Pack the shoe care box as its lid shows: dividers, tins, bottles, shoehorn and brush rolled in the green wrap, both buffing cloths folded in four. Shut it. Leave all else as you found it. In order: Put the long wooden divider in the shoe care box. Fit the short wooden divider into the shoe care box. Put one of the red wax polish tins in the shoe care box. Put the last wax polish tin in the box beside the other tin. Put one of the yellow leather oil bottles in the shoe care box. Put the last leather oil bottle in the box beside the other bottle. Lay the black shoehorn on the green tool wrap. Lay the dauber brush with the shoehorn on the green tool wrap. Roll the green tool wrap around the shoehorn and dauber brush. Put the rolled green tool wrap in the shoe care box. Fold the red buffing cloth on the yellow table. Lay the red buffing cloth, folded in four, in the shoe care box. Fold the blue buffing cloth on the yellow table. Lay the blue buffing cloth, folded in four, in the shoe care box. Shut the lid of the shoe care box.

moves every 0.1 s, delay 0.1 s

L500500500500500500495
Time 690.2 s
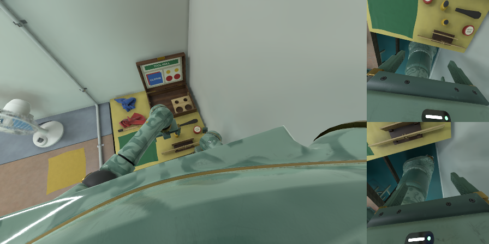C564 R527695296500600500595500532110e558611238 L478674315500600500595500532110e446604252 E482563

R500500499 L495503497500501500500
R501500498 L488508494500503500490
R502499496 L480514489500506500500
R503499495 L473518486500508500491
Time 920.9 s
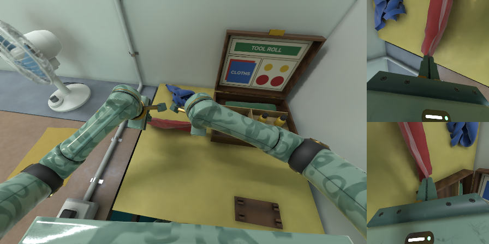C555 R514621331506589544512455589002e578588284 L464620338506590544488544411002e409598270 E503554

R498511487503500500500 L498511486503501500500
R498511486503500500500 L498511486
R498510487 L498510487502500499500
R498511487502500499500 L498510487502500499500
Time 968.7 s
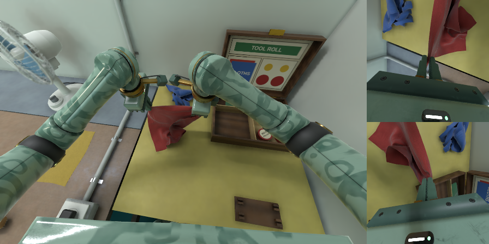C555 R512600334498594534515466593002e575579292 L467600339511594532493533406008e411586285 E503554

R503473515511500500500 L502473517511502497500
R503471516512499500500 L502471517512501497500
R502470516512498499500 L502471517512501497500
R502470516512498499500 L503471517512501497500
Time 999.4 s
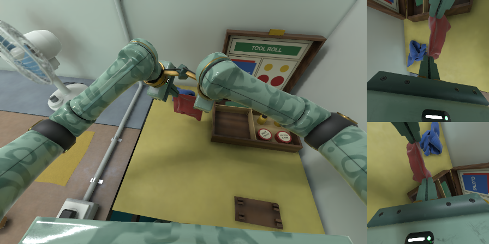C555 R516595341496584554529449581002e583572293 L493595349535584541471551419002e418580293 E503554

R508499510506489498500 L504498501505489498500
R507499509504491498500 L503498501504491498500
R505498506503494499500 L502499501503494499500
R502499503502496499500 L500500500502496500500
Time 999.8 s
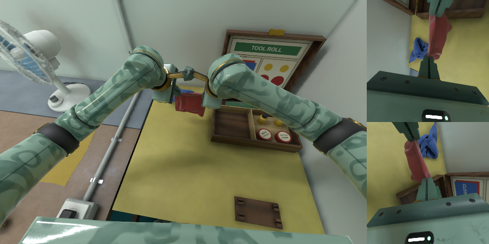C555 R519594345490581558516443581002e588573291 L494594350531581551484557419002e419583292 E503554

hold
R500500499500500500500 L500499500500500500500
L500499500
hold
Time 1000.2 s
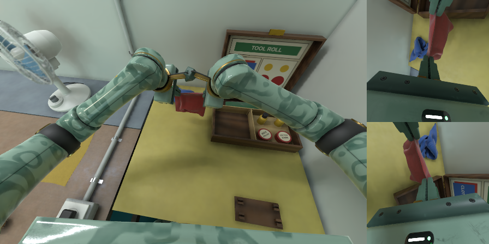C555 R519594346489580559514442581002e590573290 L494594350529580552486558419002e420583292 E503554

hold
hold
hold
hold
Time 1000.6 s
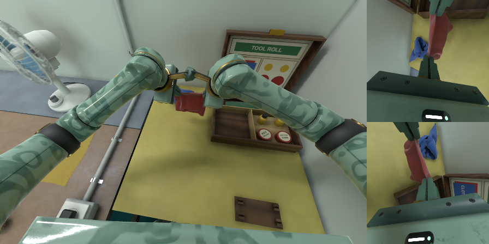C555 R519594346489580559514442581002e590573290 L494594350529580552486558419002e420583292 E503554

hold
hold
hold
hold
Re494511496
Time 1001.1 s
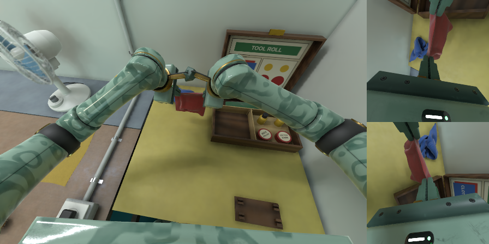C555 R519594346489580559514442581002e590573290 L494594350529580552486558419002e420583292 E503554

Re484527490
Re475536485
Re469538482
Re464536481
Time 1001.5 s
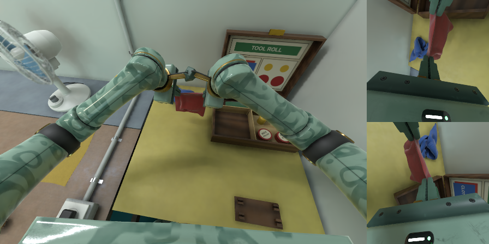C555 R519594346488580559514443581002e584583286 L494594350529580552486558419002e420583292 E503554

Re460532480
Re457528479
Re456523479
R500500499e463516483
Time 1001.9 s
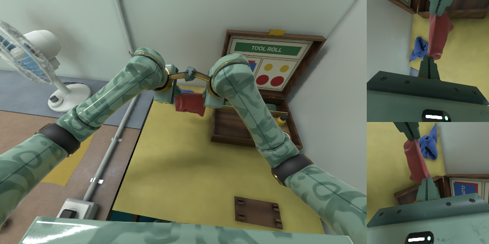C555 R519594346488580559514443581002e568596278 L494594350529580552486558419002e420583292 E503554

Re480507491
hold
hold
hold
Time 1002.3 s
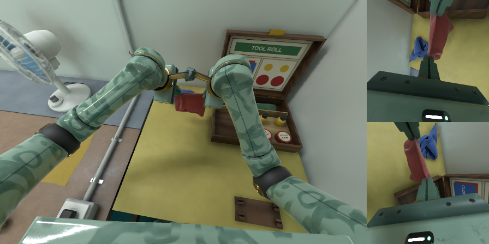C555 R519594346489580559514443581002e558600273 L494594350529580552486558419002e420583292 E503554

hold
hold
R507498502 L506499502
R514497505 L513497505500499500500
R521496509500499500500 L520496508
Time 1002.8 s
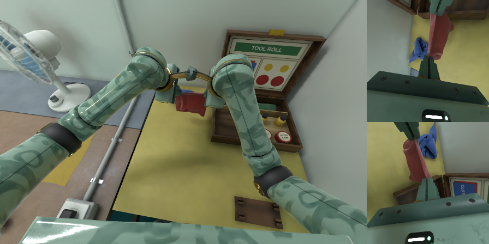C555 R521594346489580559514442581002e559600273 L496594351529580552486557419002e421583292 E503554

R525495510 L524495509501498500500e525498507
R526494511501499499500 L525495510
R526495510501499499500 L525495510501499499500
R526495510501499500500 L525494510501499499500
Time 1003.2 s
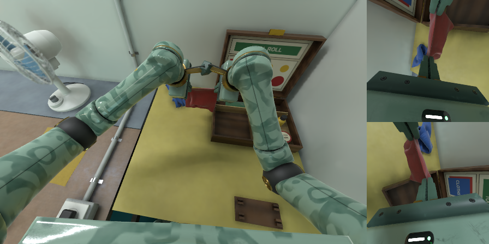C555 R530592351488580559512442580002e565599275 L506592355528580553488558419002e431581295 E503554

R526495510501499500500 L525495509
R526496509 L525496508502499500500
R525498507 L525498507
R525499506 L524498506
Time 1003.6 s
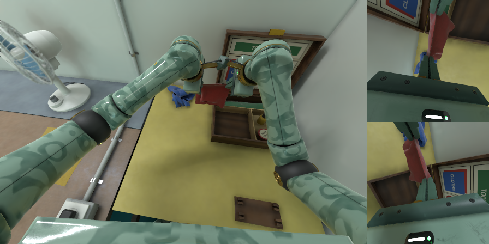C555 R541591355488579560511441580002e573597276 L516591359528579554489559420002e441578298 E503554

R525499506501500500500 L524499506
R525499506 L524499506
R525499506 L524499507
R525499506 L524499506501499499500
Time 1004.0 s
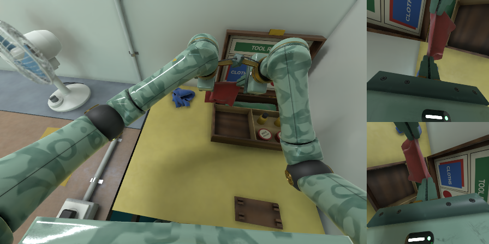C555 R552591358487579560511441580002e579595276 L527591362528579554489559420002e451574299 E503554

R525499505e511497498 L523499506
R524499505e510498498 L523499506501500500500
R524500506501500499500e511497498 L523499507
R522501505e510497497 L521501506501500500500
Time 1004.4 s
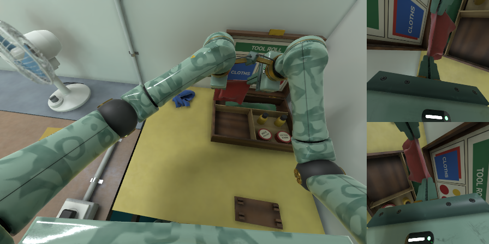C555 R562591361487579560511441580002e585594275 L537591365528579555489559420002e460569300 E503554

R518503504 L517502505
R511506502 L510506502
R506509501 L505509501
R503512499499500500500 L501512500
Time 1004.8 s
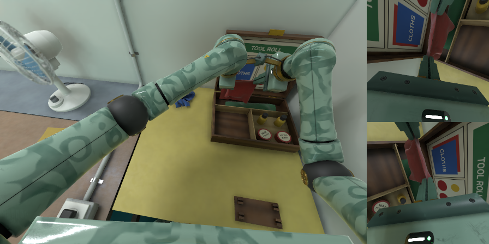C555 R568593363488578561510440579002e588593274 L544593367528579555489560420002e468565299 E503554

R501512499 L500513499499500500500
R500510499 L499511499
R500507499 L499507500
L498503500
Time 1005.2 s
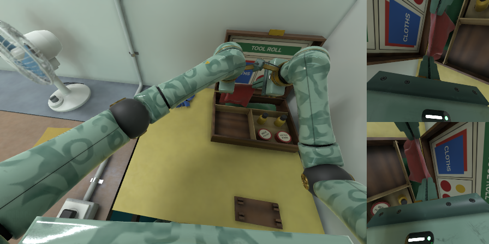C555 R569598363487579560510441580002e588595272 L544598366528579554489559420002e468567298 E503554

hold
hold
hold
hold
